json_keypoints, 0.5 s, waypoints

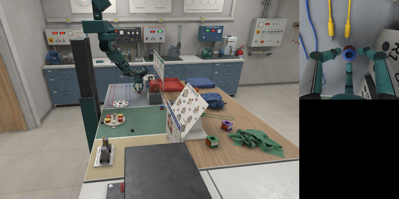R 317 408 36, 0 0 -100, 91 -41 0, 47, tips 0 -32 152, 27 16 153, -28 16 152. Base. Camera 238 -1368 752, 10 90 -42, 99 -11 -1
{"arm": {"points": [316.6, 408.1, 156.0, 286.0, 421.7, 36.0, 347.5, 394.4, 36.1], "thumb": [0.0, -31.6, 152.4], "index": [27.4, 15.8, 152.7], "middle": [-28.2, 16.3, 152.5]}, "base": [0.0, 0.0, 0.000]}

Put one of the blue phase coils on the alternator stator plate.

{"arm": {"points": [316.5, 407.7, 143.8, 297.7, 416.4, 23.8, 336.0, 399.4, 23.9], "thumb": [0.0, -21.6, 150.8], "index": [15.9, 9.2, 150.2], "middle": [-17.8, 10.7, 150.7]}}
